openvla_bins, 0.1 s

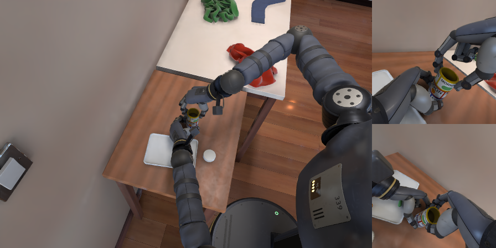R 27 -39 901, -5 54 84, -95 -27 12, 39, tips 14 19 124, 24 73 125, 7 74 125, -10 42 56, -22 42 51. L 19 -1 959, 54 -24 81, 75 58 -32, 39, tips 15 -16 124, 24 -70 125, 6 -71 125, -10 -43 55, -22 -42 51. Base. Camera 1628, 6 -54 -84

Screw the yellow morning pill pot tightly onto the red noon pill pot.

128 128 128 127 142 151 64 128 128 128 128 128 128 128 128 128 128 128 128 128 128 128 128 128 128 128 128 128 65 128 128 128 128 128 128 128 128 128 128 128 128 128 128 128 128 128 128
